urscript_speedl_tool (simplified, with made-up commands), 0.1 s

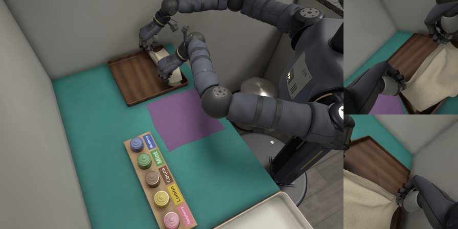R -103 771 921, -3 100 8, -93 0 -38, 0, tips 16 40 123, 22 53 125, 4 56 124, -13 50 121, -27 52 109. L -18 771 748, -2 100 8, 99 0 17, 0, tips 16 -39 125, 23 -52 126, 4 -52 126, -12 -47 122, -28 -49 109. Base. Camera 837, 0 82 57, 100 0 0

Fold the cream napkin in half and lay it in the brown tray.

right: speedl(in_tool([0.016, 0.105, 0.094, 0.00, 0.00, 0.00]), a=5)
right: rq_move(255)
right: set_thumb([0.000, 0.000, 0.000])
right: set_index([0.000, 0.000, 0.000])
right: set_middle([0.000, 0.000, 0.000])
right: set_ring([0.000, 0.000, 0.000])
right: set_little([0.000, 0.000, 0.000])
left: speedl(in_tool([-0.033, -0.100, 0.092, 0.00, 0.00, 0.00]), a=5)
left: rq_move(255)
left: set_thumb([0.000, 0.000, 0.000])
left: set_index([0.000, 0.000, 0.000])
left: set_middle([0.000, 0.000, 0.000])
left: set_ring([0.000, 0.000, 0.000])
left: set_little([0.000, 0.000, 0.000])
set_base([0.000, 0.000, 0.00])
